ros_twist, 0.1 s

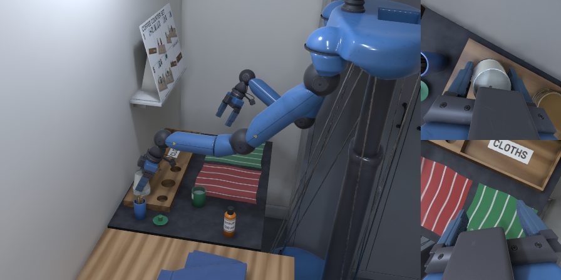R 515 -210 182, 35 33 -88, 69 -73 0, 94. L 714 271 72, 39 20 -90, 45 -89 0, 65. Base. Camera 8 1572 1101, 27 -83 -49, -94 -33 4

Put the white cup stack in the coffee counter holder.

right_twist: {linear: {x: 0.000, y: 0.000, z: 0.000}, angular: {x: 0.00, y: 0.00, z: 0.00}}
right_gripper: {position: 0.094}
left_twist: {linear: {x: 0.007, y: 0.001, z: 0.003}, angular: {x: -0.07, y: -0.02, z: 0.00}}
left_gripper: {position: 0.086}
cmd_vel: {linear: {x: 0.000, y: 0.000}, angular: {z: 0.00}}
